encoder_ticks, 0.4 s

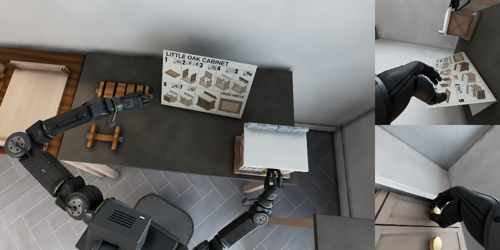R joints 1 7 26 107 126 -28 -73, 535 -339 1048, 91 41 0, 19 -42 89, 10, tips 14 27 104, 24 47 104, 6 53 105, -8 34 50, -18 33 45. L joints 119 86 -112 124 85 -25 -30, 519 270 1121, 71 0 -71, -36 86 -35, 28, tips 13 -19 104, 20 -59 105, 5 -60 106, -8 -34 55, -18 -33 50. Torso joints 721. Base. Camera 212 -110 2087, 29 16 -94, 50 -87 1
2064,2132,2346,3264,3480,1727,1213,10,14,27,104,24,47,104,6,53,105,-8,34,50,-18,33,45,3396,3021,776,3456,3020,1760,1705,28,13,-19,104,20,-59,105,5,-60,106,-8,-34,55,-18,-33,50,721,0,0,2048

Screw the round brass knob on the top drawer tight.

2006,2205,2255,3334,3472,1962,1413,0,14,35,102,19,46,104,5,47,103,-8,35,48,-18,34,43,3396,3019,775,3454,3019,1761,1706,28,13,-18,104,20,-59,105,5,-61,106,-8,-35,55,-18,-33,49,721,0,0,2048
